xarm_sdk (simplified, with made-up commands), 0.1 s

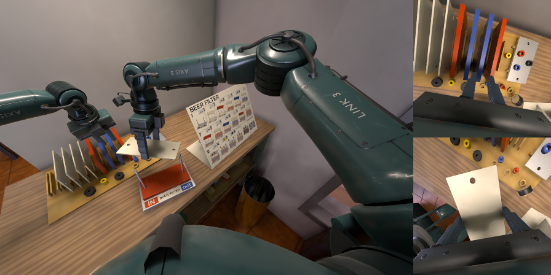R 454 91 187, -13 14 -98, 96 -24 -17, 87. L 568 269 144, 26 4 -97, 49 -87 10, 25. Base. Camera 111 -18 504, 73 -16 -67, -21 -98 0
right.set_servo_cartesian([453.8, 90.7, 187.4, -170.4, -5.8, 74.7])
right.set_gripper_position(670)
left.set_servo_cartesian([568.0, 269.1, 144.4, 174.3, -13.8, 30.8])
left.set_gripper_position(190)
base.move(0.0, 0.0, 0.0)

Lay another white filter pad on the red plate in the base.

right.set_servo_cartesian([445.3, 86.8, 181.3, -173.9, -4.7, 84.5])
right.set_gripper_position(609)
left.set_servo_cartesian([580.0, 274.7, 133.9, 179.4, -15.2, 30.9])
